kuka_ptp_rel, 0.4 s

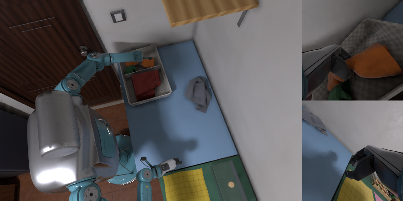R joints 48 60 -86 130 -11 -70 92, 429 -222 934, 35 0 -94, 94 0 35, 26, tips 15 26 124, 21 67 125, 4 68 125. L joints 41 53 -51 61 32 -72 98, 464 575 828, -1 -7 -100, -9 -99 7, 11, tips 0 -33 122, 20 -55 124, 5 -63 126. Torso joints 382. Base. Camera 367 -256 2044, 5 37 -93, 95 -32 -7

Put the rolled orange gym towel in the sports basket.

R: GRIP(26.7)
L: PTP_REL {A1 -0.49, A2 0.25, A3 -0.06, A4 1.60, A5 -0.26, A6 -0.37, A7 0.46}
L: GRIP(0.4)
